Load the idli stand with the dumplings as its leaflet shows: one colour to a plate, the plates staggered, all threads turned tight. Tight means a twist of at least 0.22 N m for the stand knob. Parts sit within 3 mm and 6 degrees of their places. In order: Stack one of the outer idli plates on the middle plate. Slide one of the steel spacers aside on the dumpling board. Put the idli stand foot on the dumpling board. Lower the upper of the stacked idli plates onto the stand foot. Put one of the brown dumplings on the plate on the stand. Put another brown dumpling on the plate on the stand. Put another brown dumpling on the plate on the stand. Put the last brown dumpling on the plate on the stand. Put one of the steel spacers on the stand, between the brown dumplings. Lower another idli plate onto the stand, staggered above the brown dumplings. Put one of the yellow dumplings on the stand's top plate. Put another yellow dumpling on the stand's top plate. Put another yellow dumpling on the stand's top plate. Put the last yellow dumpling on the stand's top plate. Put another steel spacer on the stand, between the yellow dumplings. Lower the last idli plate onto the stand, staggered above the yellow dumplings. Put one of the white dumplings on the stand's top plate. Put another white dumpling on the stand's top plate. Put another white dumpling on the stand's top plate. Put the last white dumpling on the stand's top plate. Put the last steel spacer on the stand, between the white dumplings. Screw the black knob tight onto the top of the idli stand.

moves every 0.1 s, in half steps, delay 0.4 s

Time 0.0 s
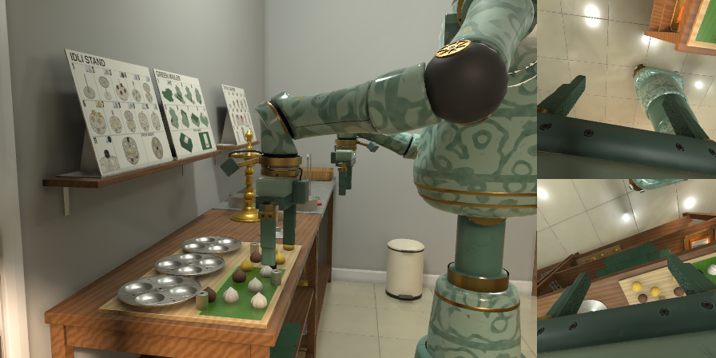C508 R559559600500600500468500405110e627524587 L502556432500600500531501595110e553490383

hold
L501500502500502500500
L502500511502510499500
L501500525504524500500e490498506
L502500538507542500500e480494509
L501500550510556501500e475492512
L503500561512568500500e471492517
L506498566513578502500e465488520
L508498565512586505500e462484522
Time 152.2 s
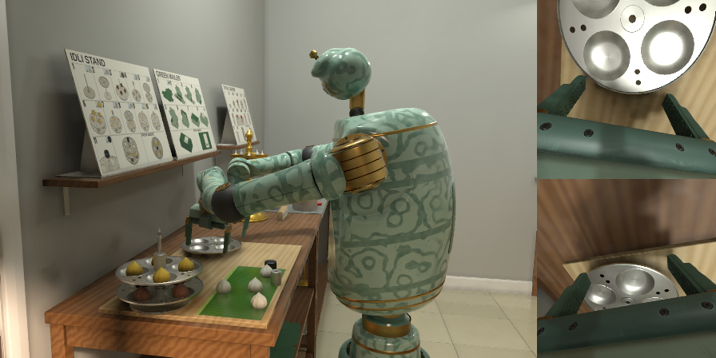C508 R464602638483598487597514478110e539538672 L450602593490598519597514479110e476551513

R498520498499500488491 L502518500497500488491
R500514496499500492500 L500512502
R500504494500500498494 L502504504500500498494
R499500492 L502498506
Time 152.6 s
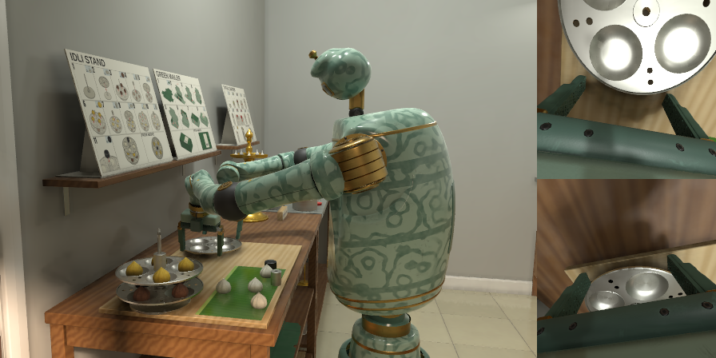C508 R459607639492598484598505479110e531540667 L447606592500598518597504478110e479550518

R499500490 L502498506
R499500490 L503498508
R499500488 L505498508
hold
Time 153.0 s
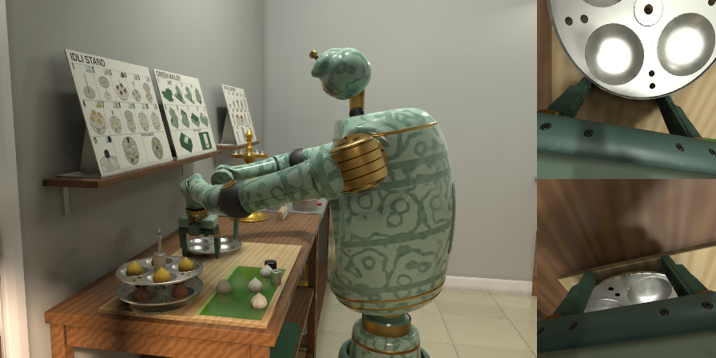C508 R459609639497599484598500479095e529541666 L447608593504599517598500478095e480550521

R499498486 L506494508
R503484486 L510482505
R509464485 L516462505
R515440485 L522440505
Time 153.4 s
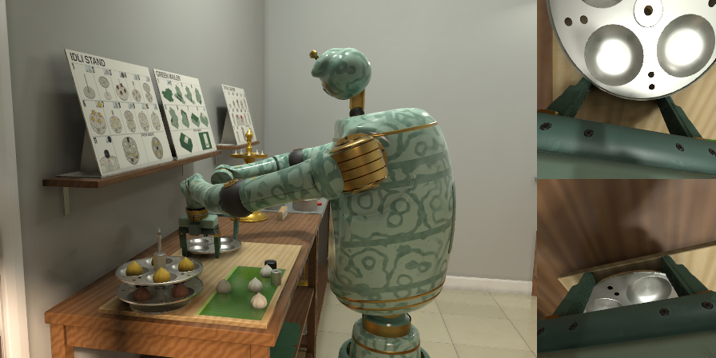C508 R459609639497599485598500479095e529541666 L446608593504599516598500478096e480549522

R517426481 L524424500
R507430459496498500500 L515428479502498500500
R494440434496496500500 L505442454502496500500
R485448419496494500500 L498450436504494498500
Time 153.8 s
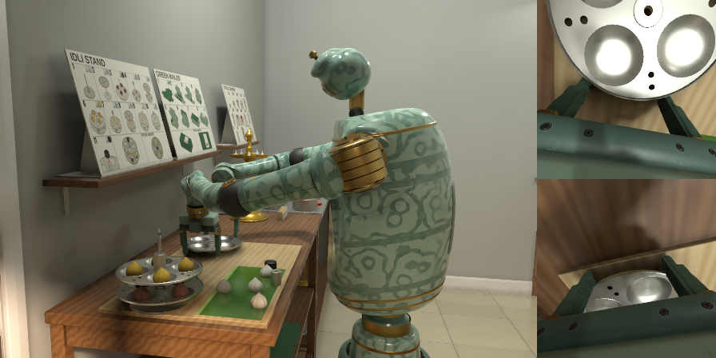C508 R459606638497599485598500479095e530539667 L447605593504599515598500478096e479549520

R484450413496494500500 L496452430504494498500
R484450413496494498500e454476471 L498452430504496498500
R484450413498492500500 L496452432502496498500
R484452413498492500500 L496452432502494498500
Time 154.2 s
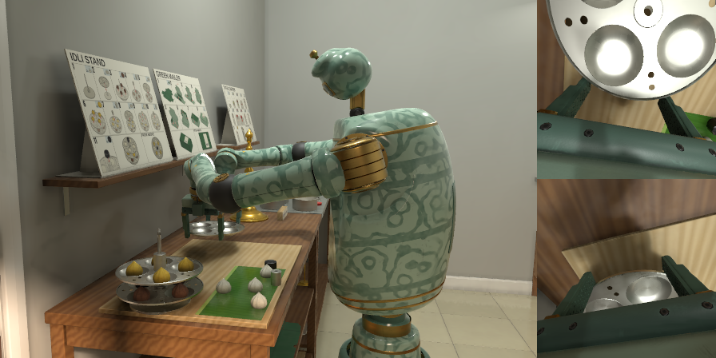C508 R460592631496599485598501480095e528533667 L449590585502599515598501480096e472545507

R484452413496492500500 L496452430502494498500
R484452413496492500500 L496452430504494498500
R486452413496492500500 L496452430
R486452413496492500500 L496452430502494498500
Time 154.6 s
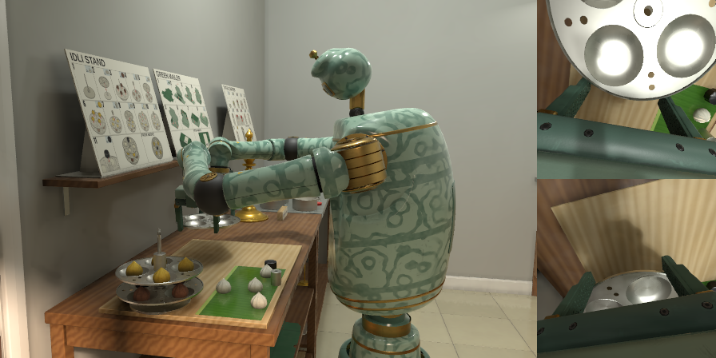C508 R457582615497599486599501483096e518528660 L447581569502599515599501484096e467541491

R486452413496492500500 L496452430502494500500
R486450413496492500500 L496454432502494500500
R487452415496492500500 L494454432502494498500
R487454419496492500500 L494456438502494498500
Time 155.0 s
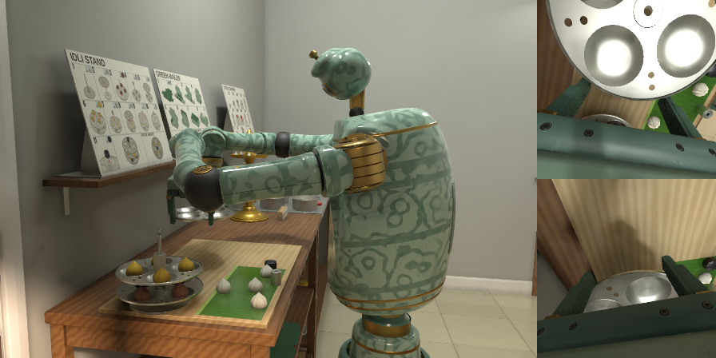C508 R453574601498599485599500486096e511525654 L446572555502599516599500487096e466536479

R489460429496492502500 L497462446
R497476452 L500476472502496500500
hold
L503496508
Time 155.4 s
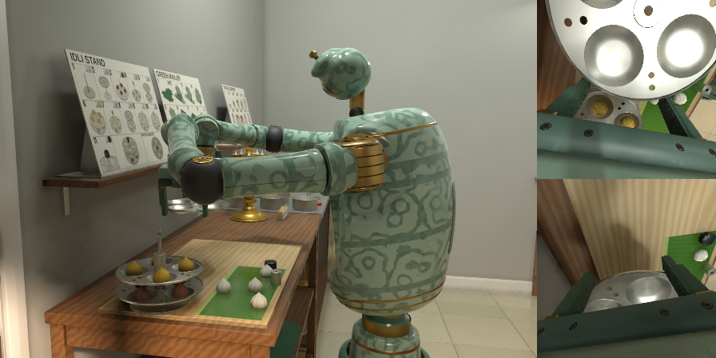C508 R449563583499599485599500490096e501518640 L444562537502599516600500491096e468528463

R503498490
hold
R503498482 L502498502
R498500462 L499500482
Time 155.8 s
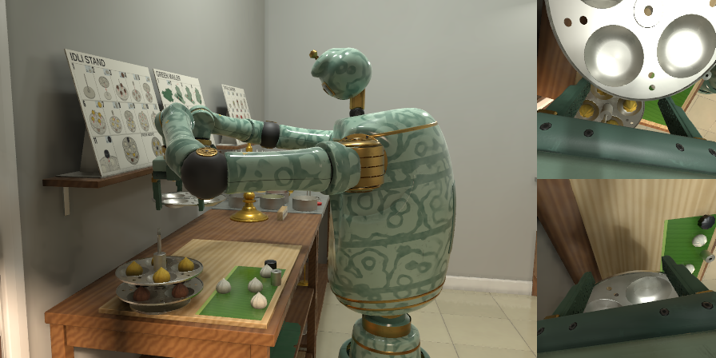C508 R448559577498599485600500491096e500516636 L443558531501599516600500492096e469526459

R492502438 L493500456
R489502419498496500500 L488502437
R486502409 L485502429
R486502407 L485504427
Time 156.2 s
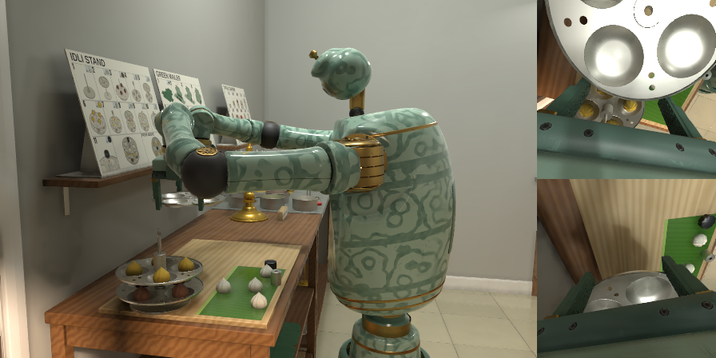C508 R448559576498599484600500491096e499516634 L443558530501599516600500492096e469526457

R486502407 L485504427
R486502407 L485504425e527514454
R486504407 L485504425
R486504407 L485504425
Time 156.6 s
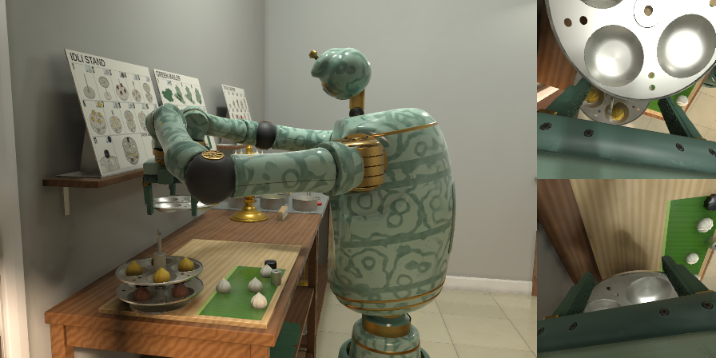C508 R444560561499599485600500492096e494516620 L439559515501599516600500492096e474528446

R486504409 L485504429
R489506419 L488506437
R492510432 L491510450504498498500
R495514454 L494516472
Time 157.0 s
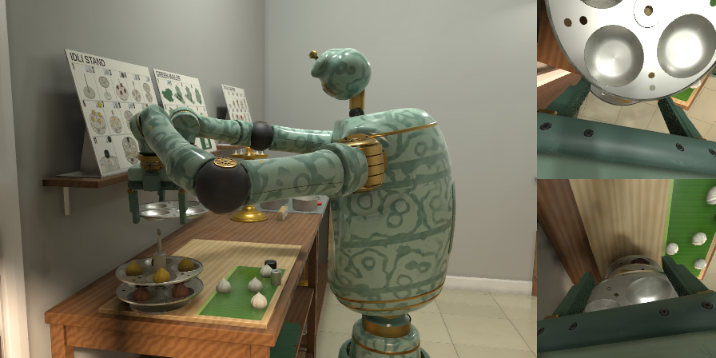C508 R440562544499599485600500492096e491516601 L436560497501599516600500492096e480529436

R498516472 L499518492502498500500
R503512486498496500500 L502512504
hold
R505498490
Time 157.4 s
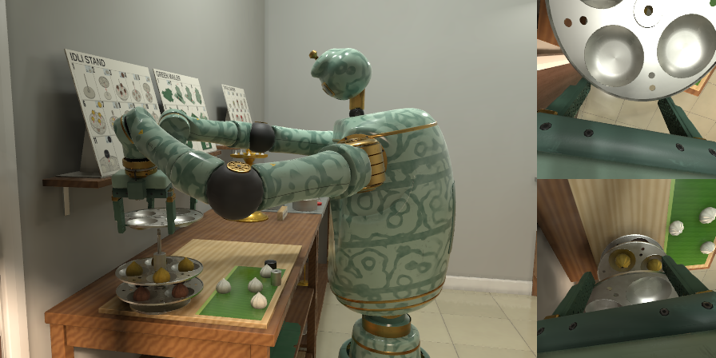C508 R438563530499599485600500492096e493516585 L433562484502599517600499493096e485531431

hold
hold
R507498492 L507498510
R511500491 L509498509
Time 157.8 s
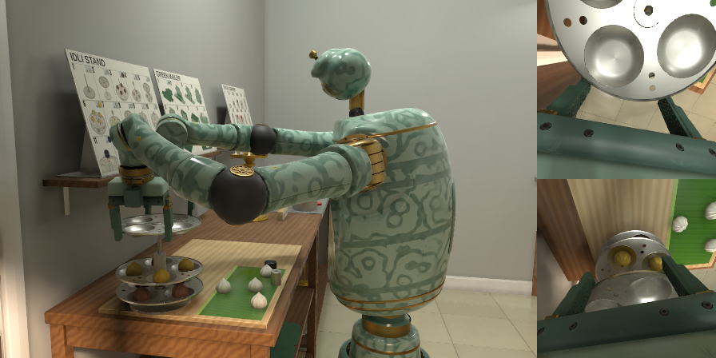C508 R437566529499599485600500492096e493517584 L433565483502599516600499493096e485532430

R509506491 L507504510
R507510492 L505510510
R505512492 L503514510
R505512490 L503512510
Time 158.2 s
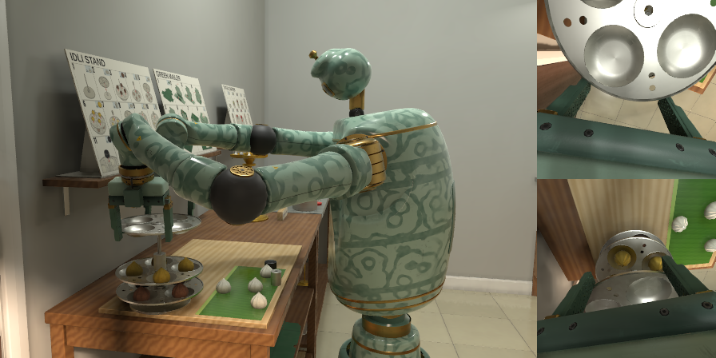C508 R437566529499599485600500493096e493517585 L433565482502599516600500493096e486532430

hold
hold
hold
R505506492 L505506510
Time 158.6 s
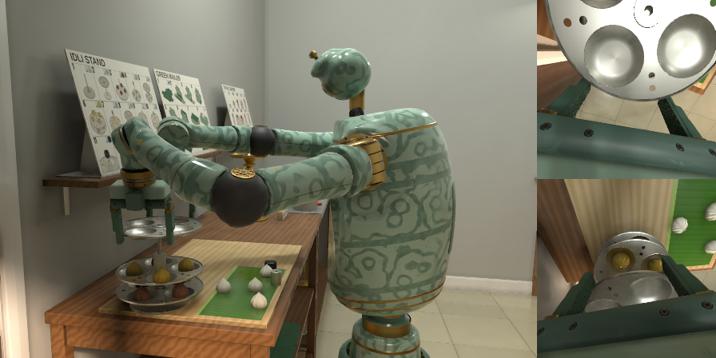C508 R438568529499599485600500492096e492519585 L433567483502599516600499493096e486533430

R505512492 L505514510
R505516492 L503516510
R505514490 L503514510
R505508490
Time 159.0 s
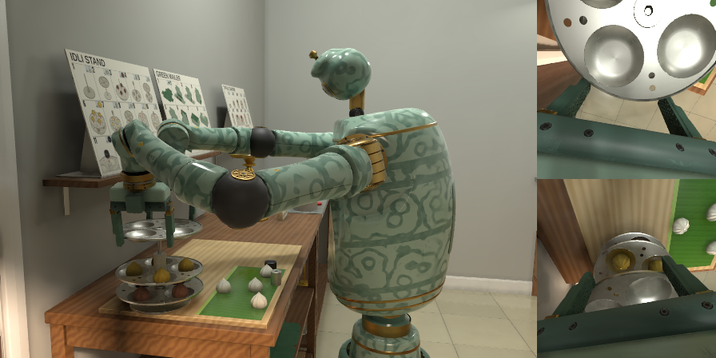C508 R438569529499599485600500493096e492519586 L433568483502599516600500493096e486533430

hold
L503498510
hold
R505502492 L503502510
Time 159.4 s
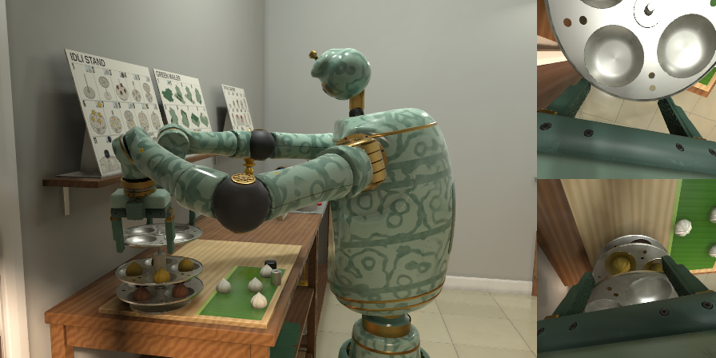C508 R438572529499599485600500493096e492521586 L433571483502599516600499493096e487535430

R505518492 L503516510
R505534492498498502500 L503532510502500502500
R505538490 L503536510
R505532492 L503532510
R505524492 L503524510504500500500
R505518492 L503518510
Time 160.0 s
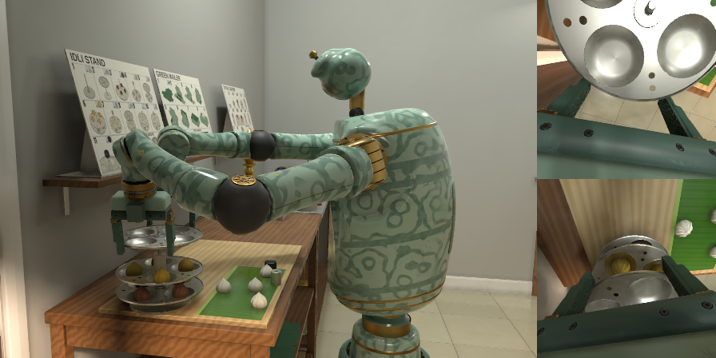C508 R438575529499599485600500492096e492524587 L433574483501599516600500493096e487537429

hold
L503502510
hold
hold
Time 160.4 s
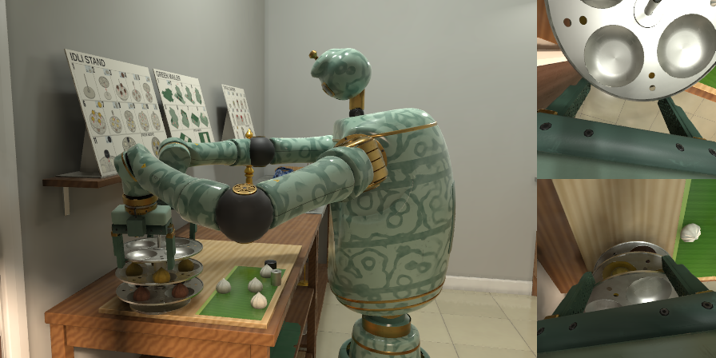C508 R438582529498599485600500492096e492527587 L433581483501599516600500493096e488540429

R504500496496498500506 L502500504502498500506
R504500502496498500514 L502500498502498500514
R503500512498498500500 L501500490
R503494516 L501494484
